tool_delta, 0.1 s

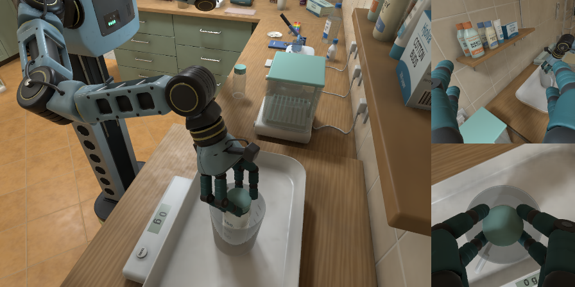R 40 420 302, 36 89 -30, -65 0 -76, 30, tips 19 -23 130, 19 23 130, -19 23 130, -19 -24 130. L 56 96 838, 43 7 -90, -89 22 -40, 112, tips 19 66 131, 19 -66 131, -19 -66 131, -19 66 131. Camera 604, 0 68 74, 100 0 0

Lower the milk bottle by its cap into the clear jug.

R500500499500500500486t499512496i501479492m501479492r501521492 L500500500500500500500
